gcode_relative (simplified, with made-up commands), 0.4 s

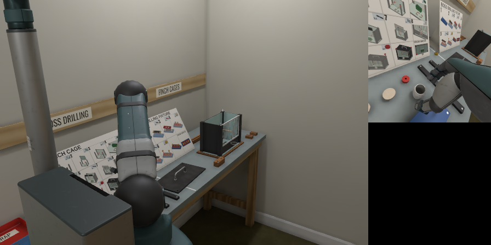R 407 492 91, -16 28 -95, 88 48 -1, 58, tips 15 10 124, 21 83 125, 4 83 125. Base. Camera -311 -468 798, 71 63 -31, 66 -75 -2

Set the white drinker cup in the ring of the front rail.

G91 G1 X5.7 Y-0.1 Z-3.8 A2.8 B1.5 C-3.5 S58.4
